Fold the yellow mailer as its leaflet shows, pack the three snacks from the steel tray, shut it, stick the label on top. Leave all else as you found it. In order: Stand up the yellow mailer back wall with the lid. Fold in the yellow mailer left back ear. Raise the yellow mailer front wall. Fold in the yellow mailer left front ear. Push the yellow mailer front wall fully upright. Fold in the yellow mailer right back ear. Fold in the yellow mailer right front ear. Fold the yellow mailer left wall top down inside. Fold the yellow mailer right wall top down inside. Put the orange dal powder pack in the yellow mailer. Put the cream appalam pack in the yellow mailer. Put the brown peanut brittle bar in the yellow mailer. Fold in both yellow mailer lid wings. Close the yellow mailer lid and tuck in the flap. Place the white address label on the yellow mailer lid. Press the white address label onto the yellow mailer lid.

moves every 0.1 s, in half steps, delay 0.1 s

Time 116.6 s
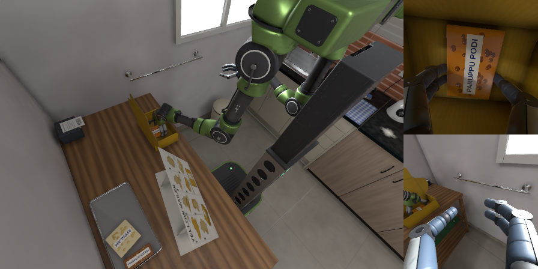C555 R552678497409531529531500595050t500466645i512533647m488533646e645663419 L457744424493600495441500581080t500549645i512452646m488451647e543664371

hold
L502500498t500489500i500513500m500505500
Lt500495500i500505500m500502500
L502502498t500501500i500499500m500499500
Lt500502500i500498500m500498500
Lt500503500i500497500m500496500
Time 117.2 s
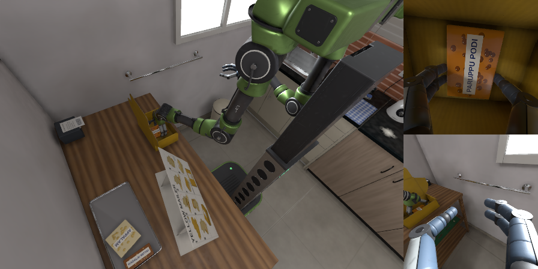C555 R552678497409531529531500595050t500466645i512533647m488533646e645663419 L457744424493600495441500581081t500550645i512451646m488451646e543664371

Lt500504500i500496500m500495500
Lt500511500i500490500m500487500
Lt500516500i500484500m500481500
Lt500514500i500485500m500474498
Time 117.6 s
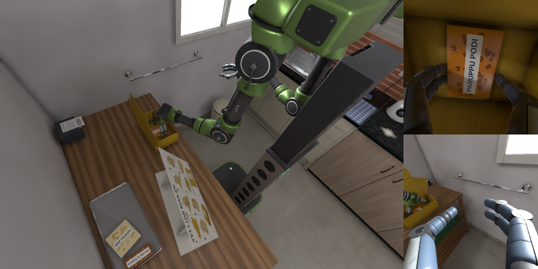C555 R552678497409531529531500595050t500466645i512533647m488533646e645663419 L457744424493600495441500581090t500555645i512446647m488448647e542664371

Lt500510500i500490500m500479497
L502500498m500490498
Lm500504501
Lm500509502
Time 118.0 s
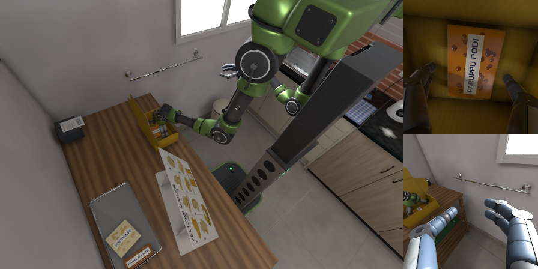C555 R552678497409531529531500595050t500466645i512533647m488533646e645663419 L457745424493600495441500581126t500570645i512431647m488422645e543664371

hold
hold
hold
L500496498m500502500
L500478498
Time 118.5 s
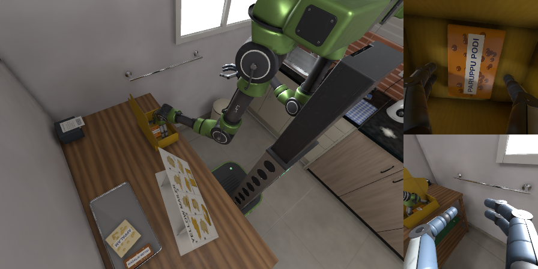C555 R552678497409531529531500595050t500466645i512533647m488533646e645663419 L457745424493600495441500581123t500570645i512431647m488430646e543664371

L500454498
L502416498
L505384497m500499500
L516368481496502501500
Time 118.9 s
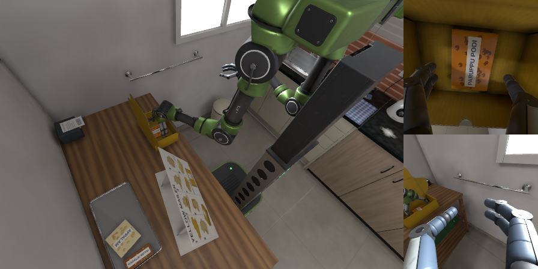C555 R552678497409531529531500595050t500466645i512533647m488533646e645663419 L457736424493600495441500581122t500570645i512431647m488432646e544664370

L529370459489504502500
L544380436483506503500
L552386419481506504500
L552392409479504504500
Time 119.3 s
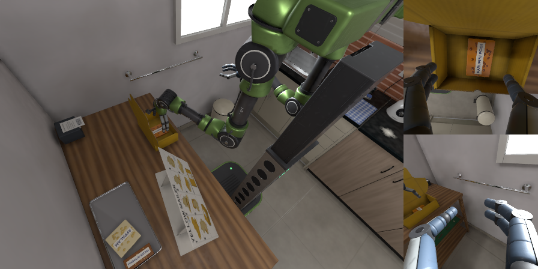C555 R552678497409531529531500595050t500466645i512533647m488533646e645663419 L462714417491599490443503582122t500570645i512431647m488431646e551664366

L550396400479504502500
L543400395478502499500
L536402389480500498500
L527408383480498496500
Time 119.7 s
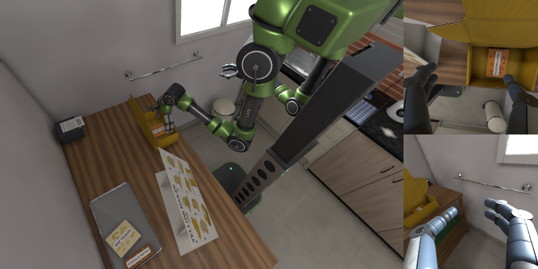C555 R552678497409531529531500595050t500466645i512533647m488533646e645663419 L470696400489597479445512582122t500570645i512431647m488431646e560663362

L516414377483496494500
L505422370485494493500
L492430365488492491500
L478442361489490492500
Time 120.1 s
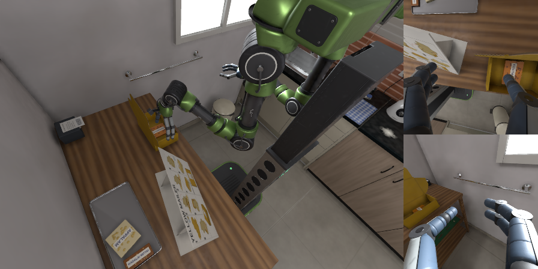C555 R552678497409531529531500595050t500466645i512533647m488533646e645663419 L472682379492595470443520580122t500570645i512431647m488431646e563663363

L467456358493490492500
L454472358497490493500
L447486356502490492500
L440502357506490493500
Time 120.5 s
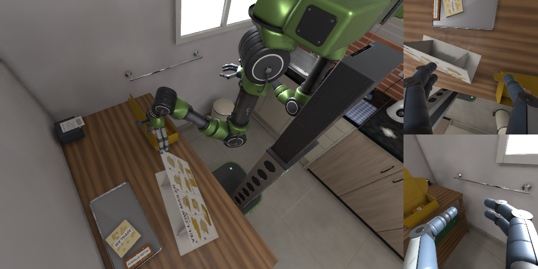C555 R552678497409531529531500595050t500466645i512533647m488533646e645663419 L467675356498595468440524576122t500570645i512431647m488431646e553664367

L438516358508490491500
L438532360512490492500
L439542364516492493500
L442554367518492494500
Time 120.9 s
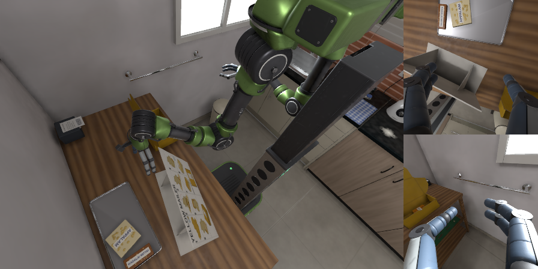C555 R552678497409531529531500595050t500466645i512533647m488533646e645663419 L456678332504596474436523574122t500570645i512431647m488431646e536663362

L443562372520494494500
L448572377520494494500
L451582381522494494500
L457592387519494496500
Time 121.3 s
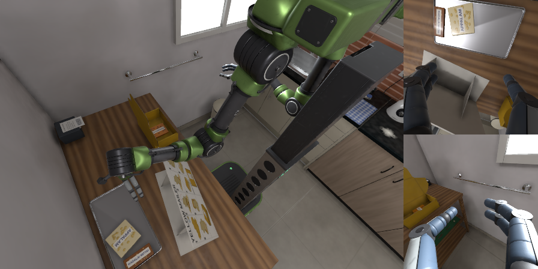C555 R552678496409531529531500595050t500466645i512533647m488533646e645663419 L446689311510598486435517574122t500570645i512431647m488431646e523659351

L462600392518494500500
L468608399516492503500
L475614407515490505500
L484624419508488510500
